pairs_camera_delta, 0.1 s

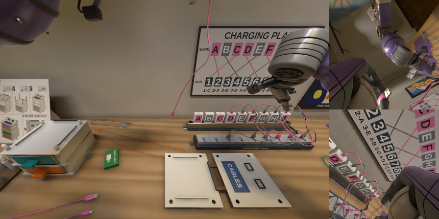R 383 -20 381, 60 71 36, 26 -60 75, 13, tips 15 27 124, 16 67 126, 6 43 74, -10 40 66. L 64 -223 225, 70 -23 68, -70 -39 59, 4, tips 18 -34 106, 19 -60 108, 6 -46 62, -10 -43 56. Base. Head 0 33. Camera 441, 0 -84 -54

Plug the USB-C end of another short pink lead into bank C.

R: position x=+0 y=+0 z=+0 grip=+1 thumb thumb_x=+0 thumb_y=+0 thumb_z=+0 index index_x=+0 index_y=+0 index_z=+0 middle middle_x=+0 middle_y=+0 middle_z=+0 ring ring_x=+0 ring_y=+0 ring_z=+0 | L: position x=+28 y=-32 z=+11 rotation rx=+4.0 ry=-2.9 rz=-6.6 grip=-4 thumb thumb_x=+1 thumb_y=-10 thumb_z=-5 index index_x=+1 index_y=+9 index_z=-4 middle middle_x=+0 middle_y=+0 middle_z=+0 ring ring_x=+0 ring_y=+0 ring_z=+0 | base forward=+0 left=+0 turn_left=+0.0
